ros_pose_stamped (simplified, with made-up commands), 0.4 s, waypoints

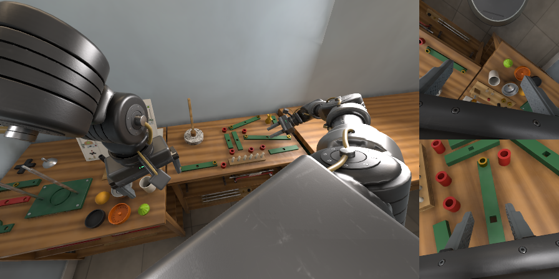R 409 -681 58, 39 59 -70, 84 -55 0, 52. L 316 -8 352, 0 0 -100, 0 100 0, 110. Camera 115 -42 691, 54 -35 -76, -54 -84 0
right_pose: {position: {x: 0.4089, y: -0.6812, z: 0.0582}, orientation: {x: -0.812, y: -0.439, z: -0.338, w: 0.183}}
right_gripper: {position: 0.0519}
left_pose: {position: {x: 0.3163, y: -0.0084, z: 0.3524}, orientation: {x: 0.000, y: -1.000, z: 0.000, w: 0.001}}
left_gripper: {position: 0.1100}

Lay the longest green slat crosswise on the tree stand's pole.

right_pose: {position: {x: 0.4107, y: -0.6836, z: 0.0195}, orientation: {x: -0.813, y: -0.440, z: -0.335, w: 0.182}}
left_pose: {position: {x: 0.3165, y: -0.0085, z: 0.3523}, orientation: {x: 0.000, y: -1.000, z: 0.000, w: 0.001}}
